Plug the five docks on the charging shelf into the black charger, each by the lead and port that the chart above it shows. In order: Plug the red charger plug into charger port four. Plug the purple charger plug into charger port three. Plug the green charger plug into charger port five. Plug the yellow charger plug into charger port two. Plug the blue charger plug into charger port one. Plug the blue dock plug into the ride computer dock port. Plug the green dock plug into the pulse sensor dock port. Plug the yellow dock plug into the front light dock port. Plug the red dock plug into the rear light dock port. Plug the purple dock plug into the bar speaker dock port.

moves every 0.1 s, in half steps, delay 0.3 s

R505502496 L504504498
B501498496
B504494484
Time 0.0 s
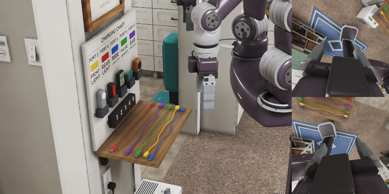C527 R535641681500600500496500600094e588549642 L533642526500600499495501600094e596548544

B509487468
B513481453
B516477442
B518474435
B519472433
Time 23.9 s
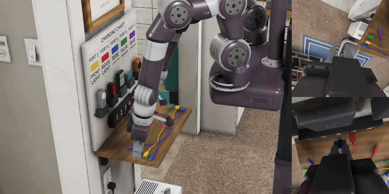C527 R474728666453586519536500593016e541617658 L483713568484599504519499598027e523591569

R494500506
R490500510
R484500512
R484500512
R491500508
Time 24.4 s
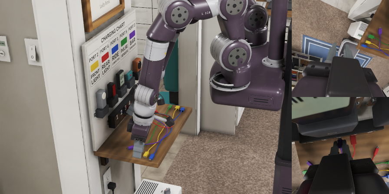C527 R472728666454587518536500593016e539617658 L483713568483599504519499598027e523591569

R488500509
R491500508
R496500507
R502500504
R509500500
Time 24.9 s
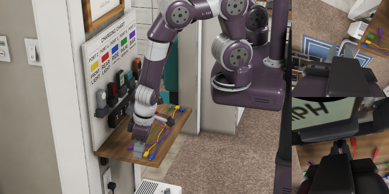C527 R471728667454587518536500593016e537617659 L483713568483599504519499598027e522591569

R512500500
R513500501
hold
hold
hold
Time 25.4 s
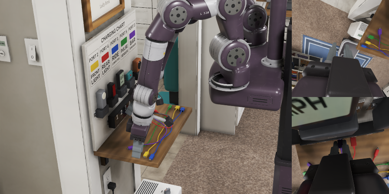C527 R471728667453586518536500593016e539617658 L482713568484599504520499598027e523591569

R512498500500500500511 L510502506501492503500
R514496499 L510504515501484503500
R520488497 L510504524501474503500
R525478496 L510508531501468503500
R541466500498500499500 L509506533500466504500
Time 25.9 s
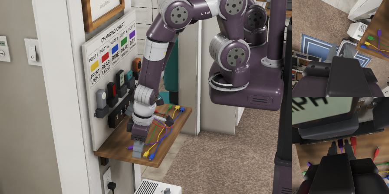C527 R472727666453586519536500593027e540617658 L482714569483598504515499599027e523592570

R554458505498502496500 L509504533500464504500
R571458517498502492500 L509504533500466504500
R584462527497504489500 L507506532501466507500
R592466536495506488500 L507506532500466509500
R595470543495506488500 L510506531497468510500
